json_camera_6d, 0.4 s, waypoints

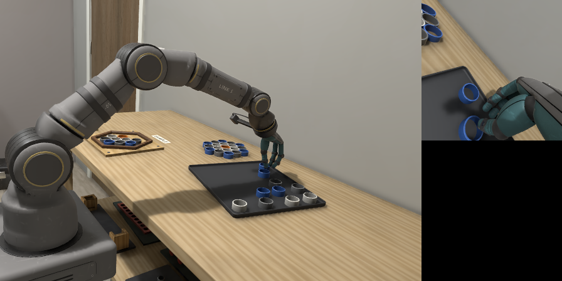R 169 67 1006, -10 95 28, 79 -10 61, 11, tips 12 27 104, 18 51 105, 3 51 105. Base. Camera 374, 10 -95 -28
{"arm": {"position": [0.169, 0.067, 1.006], "rotation": [-0.608, -0.281, 0.742, 0.788, -0.099, 0.608], "gripper": 0.011, "thumb": [0.012, 0.027, 0.104], "index": [0.018, 0.051, 0.105], "middle": [0.003, 0.051, 0.105]}, "base": [0.000, 0.000, 0.000]}

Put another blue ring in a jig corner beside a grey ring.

{"arm": {"position": [0.166, 0.078, 1.010], "rotation": [-0.609, -0.281, 0.742, 0.787, -0.100, 0.608], "gripper": 0.011, "thumb": [0.012, 0.028, 0.104], "index": [0.018, 0.051, 0.105], "middle": [0.003, 0.050, 0.105]}, "base": [0.000, 0.000, 0.000]}
